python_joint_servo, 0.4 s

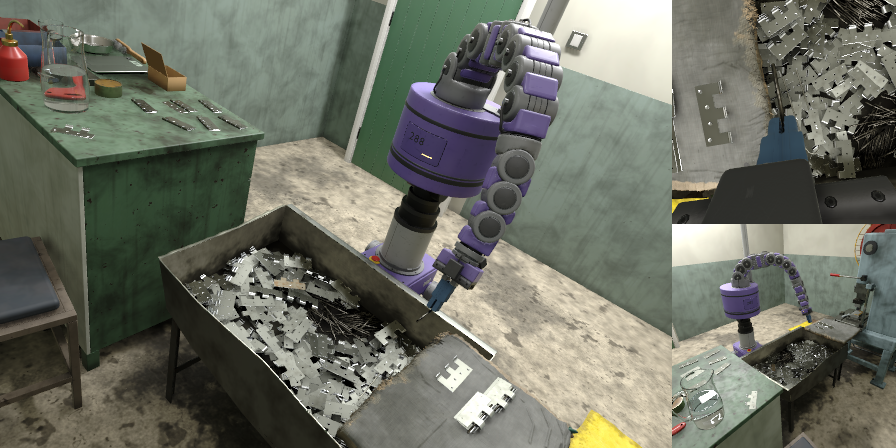R joints -46 27 3 19 101 -6 -65, 544 366 722, 42 0 -91, 2 -100 1, 3. Torso joints 137. Base. Camera 1392 624 1344, -71 -49 -50, -66 71 24
arm.servo_j([-0.804, 0.470, 0.051, 0.333, 1.762, -0.099, -1.138])
arm.gripper.move(0.003)
torso.move(0.137)
base.move(0.000, 0.000, 0.000)

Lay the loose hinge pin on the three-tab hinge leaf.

arm.servo_j([-0.795, 0.467, 0.050, 0.337, 1.730, -0.096, -1.109])
arm.gripper.move(0.000)
base.move(-0.013, 0.081, 0.000)
